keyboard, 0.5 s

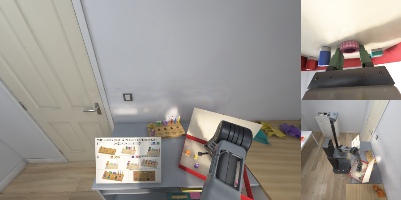R 500 781 380, 49 87 -10, 20 0 98, 43. Base. Camera 808, 0 53 85, 100 0 0

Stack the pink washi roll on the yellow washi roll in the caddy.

> r30 x5
